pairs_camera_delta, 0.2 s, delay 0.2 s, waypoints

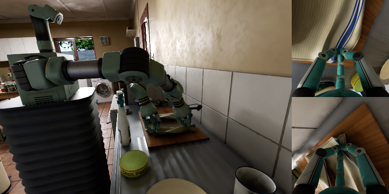R 229 152 745, 43 78 45, -74 59 -32, 0, tips 0 -7 147, 10 4 148, -5 2 147. L 54 173 715, 37 92 8, 79 -27 -55, 0, tips 0 6 148, 5 -4 147, -11 -5 147. Base. Camera 407, -7 -96 -27

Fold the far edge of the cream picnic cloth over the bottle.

R: position x=-2 y=-20 z=+2 grip=+7 thumb thumb_x=+0 thumb_y=+15 thumb_z=-9 index index_x=-21 index_y=-10 index_z=-13 middle middle_x=+18 middle_y=-10 middle_z=-13 | L: position x=-10 y=-19 z=+1 grip=+7 thumb thumb_x=+0 thumb_y=-16 thumb_z=-9 index index_x=-17 index_y=+10 index_z=-12 middle middle_x=+19 middle_y=+10 middle_z=-12 | base forward=+0 left=+0 turn_left=+0.0
